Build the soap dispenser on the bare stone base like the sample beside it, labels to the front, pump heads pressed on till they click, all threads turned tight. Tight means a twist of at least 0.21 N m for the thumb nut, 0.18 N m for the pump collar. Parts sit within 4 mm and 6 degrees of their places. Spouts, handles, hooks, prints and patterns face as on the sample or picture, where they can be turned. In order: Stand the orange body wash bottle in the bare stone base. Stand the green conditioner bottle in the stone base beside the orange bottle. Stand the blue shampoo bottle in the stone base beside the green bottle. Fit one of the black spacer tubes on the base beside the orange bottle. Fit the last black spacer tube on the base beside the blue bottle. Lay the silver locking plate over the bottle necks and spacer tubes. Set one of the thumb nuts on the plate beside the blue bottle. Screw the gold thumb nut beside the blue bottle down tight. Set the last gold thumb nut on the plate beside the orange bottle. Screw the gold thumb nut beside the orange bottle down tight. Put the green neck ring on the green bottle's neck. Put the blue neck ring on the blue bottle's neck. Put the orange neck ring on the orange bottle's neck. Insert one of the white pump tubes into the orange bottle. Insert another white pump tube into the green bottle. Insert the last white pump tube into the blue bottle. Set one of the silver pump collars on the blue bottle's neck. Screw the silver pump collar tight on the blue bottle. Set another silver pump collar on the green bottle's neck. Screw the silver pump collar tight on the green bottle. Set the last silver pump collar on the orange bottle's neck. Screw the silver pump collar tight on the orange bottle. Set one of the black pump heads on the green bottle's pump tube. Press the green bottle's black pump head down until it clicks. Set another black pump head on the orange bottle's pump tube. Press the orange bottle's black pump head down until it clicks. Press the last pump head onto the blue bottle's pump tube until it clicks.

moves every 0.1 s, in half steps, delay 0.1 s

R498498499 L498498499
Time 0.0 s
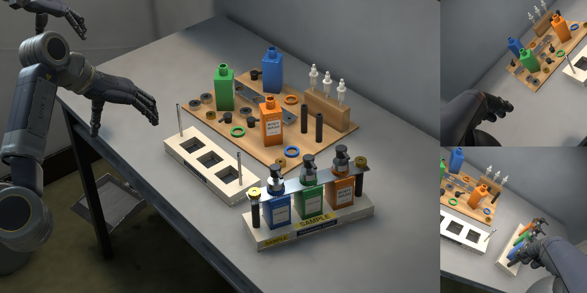C539 R434703526500600500591500542096t515488623i521606624m504606625r487607622l472604602e405690445 L380713628500600500409500458096t515512623i521394624m504394625r487393622l472396602e297709637

hold
Li501500500r500511501l500502501
Li502500500m501500500r500542494l502524507
Li502500500m502500500r502563467l506554496
Lr503549448l507560468
Lr502522458l505537455
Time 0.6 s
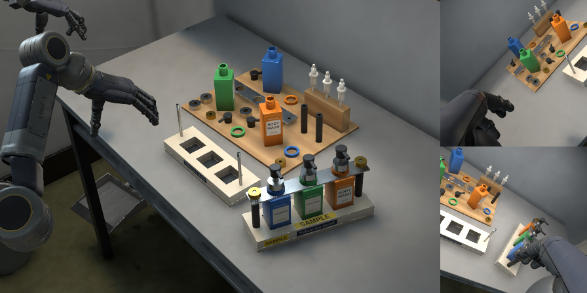C539 R434703526500600500591500542096t515488623i521606624m504606625r487607622l472604602e405690446 L380713628500600500409500458096t515512623i523395624m505394625r488439612l474425609e297709637

Ll501510466
Ll500500486
Lr500500498l500498495
R495500482 L489510495r500499496l500499497
